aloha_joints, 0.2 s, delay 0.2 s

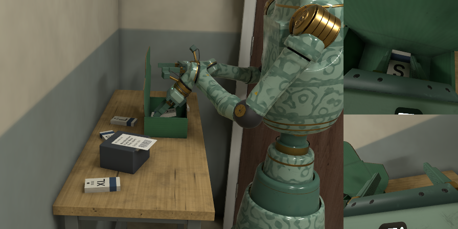R joints -2 26 -14 119 -21 -19 -123, 519 -224 171, 98 20 3, 20 -98 -8, 110. L joints 34 3 -54 94 21 -102 -93, 521 7 50, 67 3 -74, 3 -100 -1, 47. Torso joints 352. Base. Camera 427 1348 542, 3 -94 -35, -100 -4 3
[0.601, 0.054, -0.943, 1.641, 0.375, -1.781, -1.617, 0.43, -0.030, 0.452, -0.238, 2.071, -0.368, -0.329, -2.146, 1.00, 0.352, 0.000, 0.000, 0.000]

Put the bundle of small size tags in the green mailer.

[0.606, 0.070, -0.979, 1.569, 0.338, -1.682, -1.610, 0.57, -0.030, 0.452, -0.238, 2.070, -0.369, -0.328, -2.146, 1.00, 0.352, 0.000, 0.000, 0.000]
